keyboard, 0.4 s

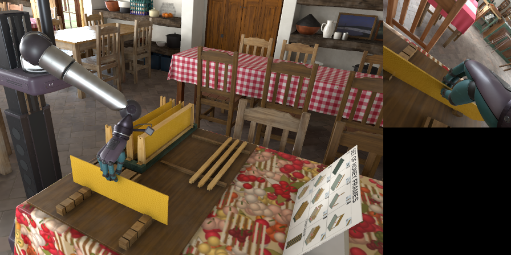R -231 626 831, 0 100 -1, -48 -1 -88, 0, tips 15 39 124, 23 53 124, 7 53 125, -10 40 63, -21 39 57. Base. Camera 1526, 2 45 89, 100 -5 0

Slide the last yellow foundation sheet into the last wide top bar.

> r72 thumb 0 1 0 middle 0 -1 0 ring 0 0 -3 little 0 1 -2
